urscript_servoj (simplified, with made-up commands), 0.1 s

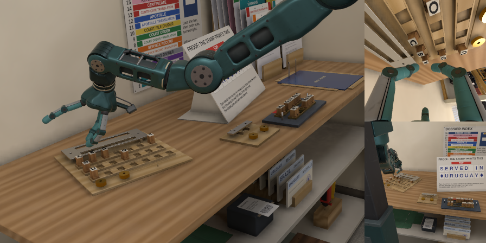R joints -21 51 55 -24 -86 -83, 679 228 88, 27 40 -88, -37 88 29, 91, tips 0 -24 152, 20 12 152, -99 57 134. Torso joints 604. Base. Camera -237 947 519, 59 -74 -34, -80 -60 -8
servoj([-0.3707, 0.8933, 0.9621, -0.4177, -1.5084, -1.4438])
rq_move(98)
set_thumb([0.000, -0.024, 0.152])
set_index([0.020, 0.012, 0.152])
set_middle([-0.099, 0.057, 0.134])
set_torso([0.604])
set_base([0.000, 0.000, 0.0000])

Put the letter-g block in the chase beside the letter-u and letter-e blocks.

servoj([-0.4455, 0.9140, 0.8977, -0.4581, -1.4562, -1.6309])
set_thumb([0.000, -0.023, 0.152])
set_index([0.021, 0.011, 0.152])
